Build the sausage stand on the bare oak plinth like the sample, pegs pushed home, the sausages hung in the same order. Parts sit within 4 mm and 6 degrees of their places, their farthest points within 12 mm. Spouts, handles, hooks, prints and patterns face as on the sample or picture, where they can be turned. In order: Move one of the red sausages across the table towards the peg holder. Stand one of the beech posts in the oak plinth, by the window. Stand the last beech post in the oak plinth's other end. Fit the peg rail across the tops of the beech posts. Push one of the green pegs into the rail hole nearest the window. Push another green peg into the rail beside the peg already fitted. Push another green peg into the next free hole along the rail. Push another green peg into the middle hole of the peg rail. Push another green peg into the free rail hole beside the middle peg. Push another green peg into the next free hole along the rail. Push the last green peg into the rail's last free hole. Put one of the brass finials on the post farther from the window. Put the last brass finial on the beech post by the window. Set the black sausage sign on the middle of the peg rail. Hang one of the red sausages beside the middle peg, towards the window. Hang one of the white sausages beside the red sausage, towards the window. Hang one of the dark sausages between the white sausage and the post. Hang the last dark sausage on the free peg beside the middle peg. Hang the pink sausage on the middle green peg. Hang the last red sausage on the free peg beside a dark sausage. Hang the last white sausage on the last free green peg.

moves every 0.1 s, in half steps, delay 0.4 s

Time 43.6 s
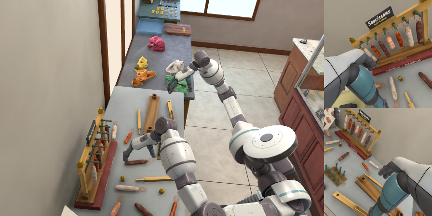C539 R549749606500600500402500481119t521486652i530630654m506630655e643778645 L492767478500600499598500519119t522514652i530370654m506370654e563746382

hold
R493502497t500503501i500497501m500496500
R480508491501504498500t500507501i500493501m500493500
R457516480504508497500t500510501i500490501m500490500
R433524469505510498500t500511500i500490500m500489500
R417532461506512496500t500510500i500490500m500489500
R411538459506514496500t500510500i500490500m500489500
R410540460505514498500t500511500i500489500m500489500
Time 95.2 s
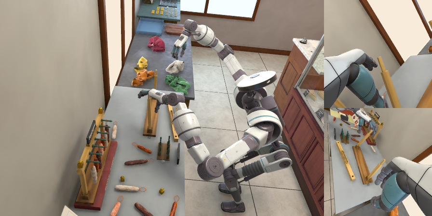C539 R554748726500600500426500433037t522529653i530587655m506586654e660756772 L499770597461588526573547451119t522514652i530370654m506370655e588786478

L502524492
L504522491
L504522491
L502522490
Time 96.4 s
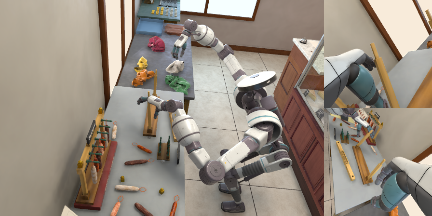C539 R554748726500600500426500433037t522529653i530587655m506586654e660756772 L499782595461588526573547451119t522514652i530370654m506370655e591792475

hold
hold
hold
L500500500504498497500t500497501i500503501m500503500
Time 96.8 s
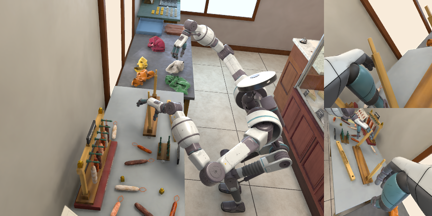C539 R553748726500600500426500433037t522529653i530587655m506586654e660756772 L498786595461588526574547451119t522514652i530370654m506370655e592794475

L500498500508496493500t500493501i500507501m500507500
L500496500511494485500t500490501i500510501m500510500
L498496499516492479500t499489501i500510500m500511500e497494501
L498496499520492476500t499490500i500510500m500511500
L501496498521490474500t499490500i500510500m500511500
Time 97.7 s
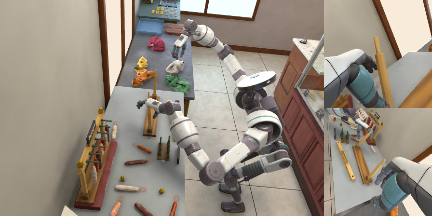C539 R553748727500600500426500433037t522529653i530587655m506586654e660756772 L498786595472590534582541460097t521501653i530384655m506383654e591794476

L501498498522490473500t500491500i500511500m500511500
L501496498521490474500t500491500i500505500m500505500
L501496498521490474500t500503500i500501500m500501500
L501496498521490474500t501497499i500504499m500502499
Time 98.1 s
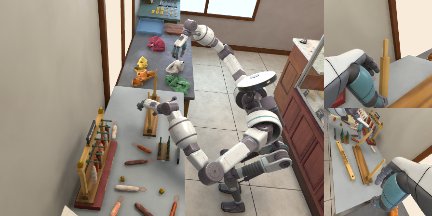C539 R554748727500600500426500433037t522529653i530587655m506586654e660756772 L499785596486587547592529473070t521488653i530398655m506397655e591796477

L500498500522490473500t501500500i500502500m500502500e504506497
L500500500522490473500t500495500i500502500m500503500
L501498498520490476500t500496500i500502500m500501500
L503498499519492478500t500488498i500508498m500504499
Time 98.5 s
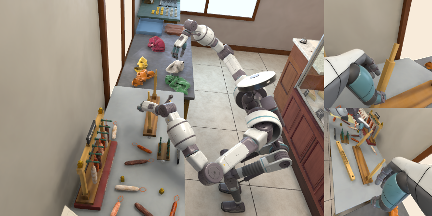C539 R553748726500600500426500433037t522529653i530587655m506586654e660756772 L499784596499580560598514483052t521479653i530406655m506406655e591798478

L503498499515494483500t500499500i501500500m500501500
L500500500510496489500i500498500m500500501
Lm500498501
hold
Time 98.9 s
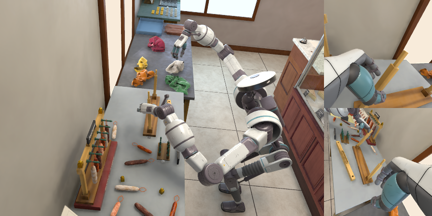C539 R553748726500600500426500433037t522529653i530587655m506586654e660756772 L500783596508569572600497491047t522477653i530409655m506408654e591799478

hold
L501502503
L502504505t500497500m500502500
L502506510501498498500t500494500i500503501m500506500
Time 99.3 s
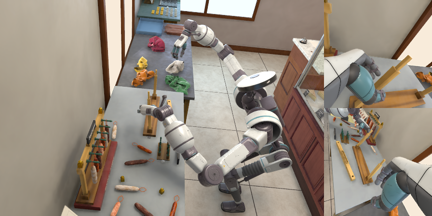C539 R553748726500600500426500433037t522529653i530587655m506586654e660756772 L500782596512562578599489494045t521475653i530410654m506409655e591801478

L501508512
L499506511t500495500i500504500m500506500
L499504506t500496500i500506500m500506500
Lt500496500i500506500m500506500
Lt500496500i500505500m500506500
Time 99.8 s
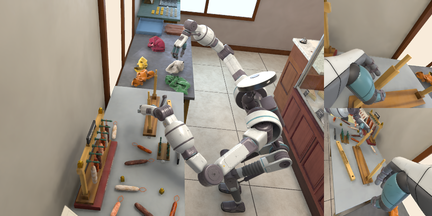C539 R553748726500600500426500433037t522529653i530587655m506586654e660756772 L501783597512562578599488494042t521473653i530410654m506411655e591801478

Lt500496500i500506500m500506500
Lt500496500i500506500m500506500
Lt500496500i500506500m500506500
Lt500495500i500506500m500506500
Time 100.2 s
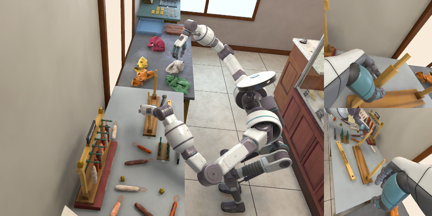C539 R553748727500600500426500433037t522529653i530587655m506586654e660756772 L501784599512562578599488495029t522467653i530416655m506419655e590802479

L500498500t500501500i500506500m500500499
L501494503502500501500i500506500m500500499
L501490498504500500500t500493498i500503498m500504498
L503486493508500502500t501483496i500506497m500507498
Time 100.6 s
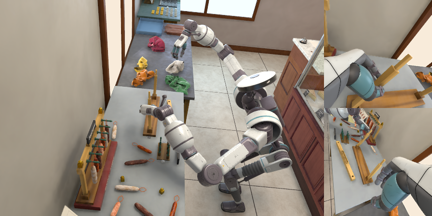C539 R553748726500600500426500433037t522529653i530587655m506586654e660756772 L501784599512562578599488495019t522464654i530423655m506425655e591802479

L507486481515500505500t503476494i500510496m500509498
L510488474523498508500t504476493i500512496m501509497
L511492468525498507500t504478493
L511496468526500506500i499514495m501509496
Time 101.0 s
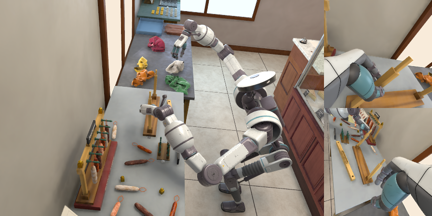C539 R553748727501600500426500433037t522529653i530587655m506586654e660756772 L501783599512561579599488495018t521465654i530428655m506426655e591802479

L509496467526500506500e541528468
L509498471523500507500
L508496477517498506500
L506498487512500503500
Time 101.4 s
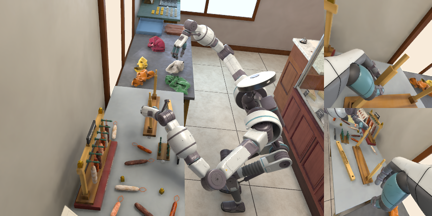C539 R554748726500600500426500433037t522529653i530587655m506586654e660756772 L502780594508550586600494494014t522462653i530427655m506427656e597807473

hold
hold
hold
hold
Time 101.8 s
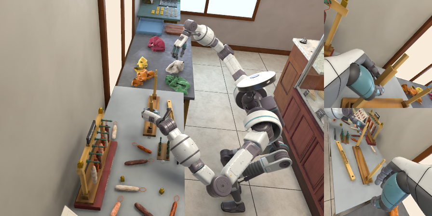C539 R553748726500600500426500433037t522529653i530587655m506586654e660756772 L504779589506536593600499494014t522462653i530426655m506427655e605813468

L498500499500498500500
L498502499501498503500
L498502499500498504500
L498504499499496506500t502479494m500510495
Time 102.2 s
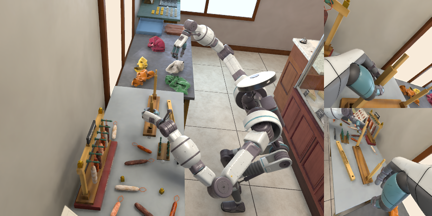C539 R553748727500600500426500433037t522529653i530587655m506586654e660756772 L504779588506534594600500494014t522462653i530426655m506427655e605814467

L498502499499496506500
L500502500500498504500
hold
hold
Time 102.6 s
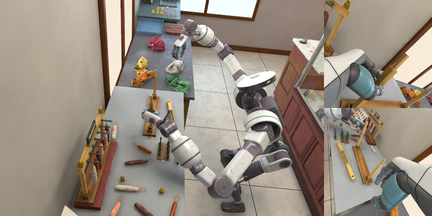C539 R553748726500600500426500433037t522529653i530587655m506586654e660756772 L504779588504534594600502495014t522462653i530426655m506427655e606814467

hold
L498502499
L498504499501502503500
L500506500
L500508500502502501500
L500506500
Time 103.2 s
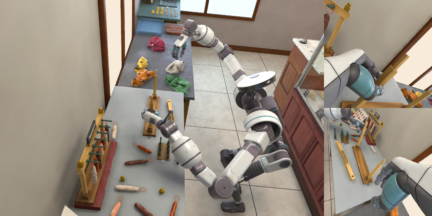C539 R553748726500600500426500433037t522529653i530587655m506586654e660756772 L503779588502534594600504497014t522462653i529427655m506427655e607815467

L500506500502500501500
hold
L500502500
hold
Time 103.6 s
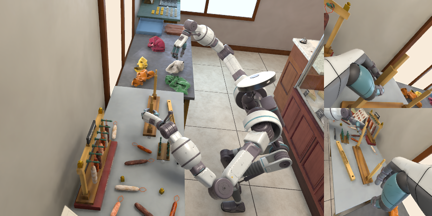C539 R553748726500600500426500433037t522529653i530587655m506586654e660756772 L503781588502533594600506495014t522462653i529427655m506427655e607816467

hold
L500502500
L500504500500502500500
L500510500
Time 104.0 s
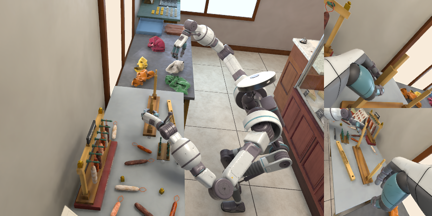C539 R553748726500600500426500433037t522529653i530587655m506586654e660756772 L503782588502532595600506495014t522462653i529427655m506427655e607816467

L498514499500502500500
L498516499
L500516500499502497500
L499514502
hold
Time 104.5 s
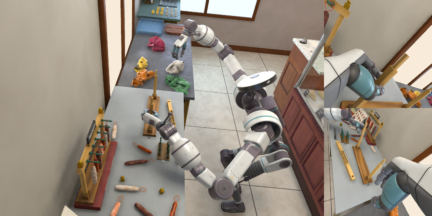C539 R554748727500600500426500433037t522529653i530587655m506586654e660756772 L503782588503532595600506495014t522462654i530427655m506428655e607817467

hold
hold
L499510502t500489497i500507498m500505498
L500506500t501500500i500501500m500501500
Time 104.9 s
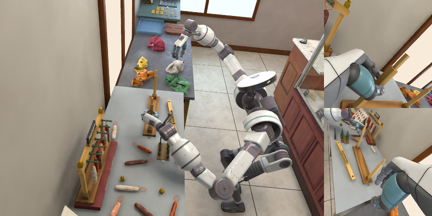C539 R554748726500600500426500433037t522529653i530587655m506586654e660756772 L503783588504532595600506494014t523462654i530427655m506428655e608818467

L500504500t500501500i500499500m500499500
L500500500
Lt499500500i500499500m500499500
L500498500t499500500i500499500m500499500
L500496491t500504500i500494500m500494500
L500494482t499507499i500490499m500489499
L500488467499500502500t499509499i500489500m500488500
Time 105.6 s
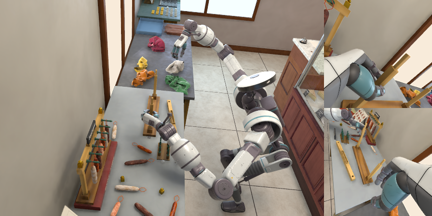C539 R553748726500600500426500433037t522529653i530587655m506586654e660756772 L503783588504532595600505493018t523465654i530425655m506426655e607817467

L501484461496500503500t499510500i500489500m500488500
L506480468489500506500t499510500i500489500m500489500
L512480484480500510500t500510500i500489500m500489500
L515480500471500515500t500511500i500489500m500489500e494458489
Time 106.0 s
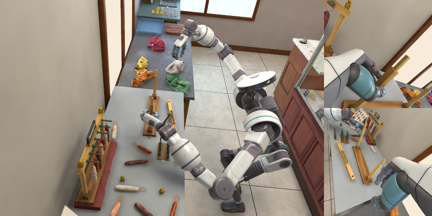C539 R553748727500600500426500433037t522529653i530587655m506586654e660756772 L503782586504533594600506494027t523468654i530420655m506421655e608817466

L517480510468500516500t500511500i500489500m500489500e487454494
L516480512466500517500t500512500i500489500m500489500
L515480509466498517500t500511500i500489500m500489500
L515482505467496518500t500511500i500489500m500489500
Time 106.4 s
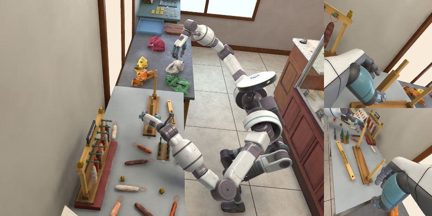C539 R553748726500600500426500433037t522529653i530587655m506586654e660756772 L504779579503540592599510493053t521480653i530406655m506406655e610813463

L514482502467496518500t500511500i500489500m500489500
L513484501466496517500t500512500i500489500m500489500
L511482501466494517500t500511499i500491500m500489500
L507484499467494518500t500509498i500493500m500489500
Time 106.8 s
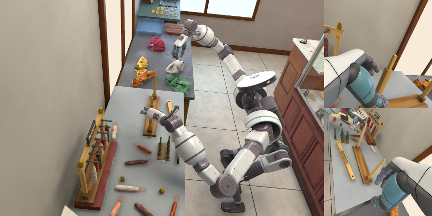C539 R554748727501600500426500433037t522529653i530587655m506586654e660756772 L507776581497558581598519490077t521492653i530394655m506394655e607804462

L506482501467494518500i500494499m500491499
L499480506467494518500i500495499m500495500
L493474514467494518500e470462521
L481466526467496518500
